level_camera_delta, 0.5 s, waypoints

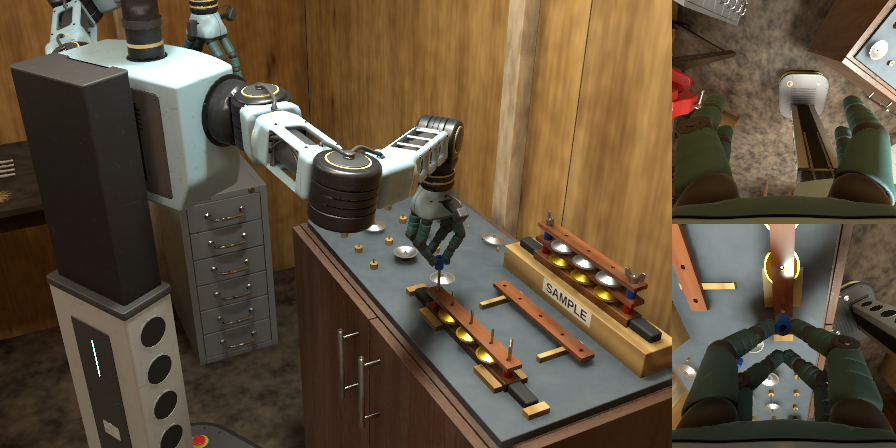R 157 693 1155, 0 100 0, -91 0 -40, 9, tips 19 -14 131, 19 12 131, -19 4 131, -19 -6 130. L -287 498 1615, 0 100 0, 81 0 -59, 112, tips 19 66 131, 19 -66 131, -19 -66 131, -19 66 131. Base. Camera 831, -1 48 88, 100 2 0

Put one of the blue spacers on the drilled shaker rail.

R501510499500500500491t500510496i500484493m500486492r500513493 L500500500500500500500 B500500500
